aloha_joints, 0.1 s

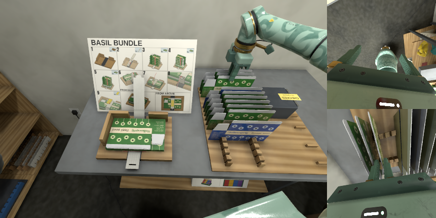R joints 89 52 -86 66 -126 106 87, 558 -428 135, 0 0 -100, -96 29 0, 13. L joints 67 8 78 95 60 141 70, 310 585 101, -6 -5 -100, 67 -74 0, 110. Torso joints 354. Base. Head -15 50. Camera 135 -20 536, 62 -17 -77, -26 -97 0
[1.161, 0.147, 1.364, 1.664, 1.051, 2.466, 1.214, 1.00, 1.561, 0.907, -1.503, 1.153, -2.207, 1.842, 1.525, 0.12, 0.354, 0.000, 0.000, 0.000, -0.262, 0.872]

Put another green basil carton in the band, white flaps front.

[1.161, 0.147, 1.364, 1.664, 1.051, 2.466, 1.214, 1.00, 1.544, 0.901, -1.499, 1.144, -2.204, 1.824, 1.530, 0.00, 0.354, 0.000, 0.000, 0.000, -0.260, 0.872]
